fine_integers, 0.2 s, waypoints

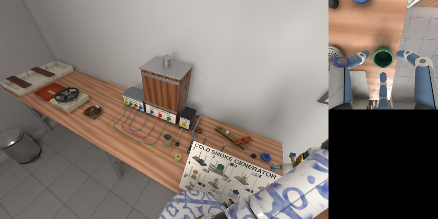R 327 -425 853, 1 -1 -100, -80 -60 0, 70, tips 0 -43 147, 37 22 146, -37 22 146. Base. Camera 23 155 1609, 73 5 -69, 6 -100 0
32748,-42534,85328,28103,-13978,253,6970,0,-4294,14685,3673,2152,14636,-3726,2153,14633,0,0,0

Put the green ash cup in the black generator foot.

32841,-42620,83703,28171,-13960,-28,7011,0,-4321,14689,3735,2131,14638,-3753,2164,14630,6,2,-1
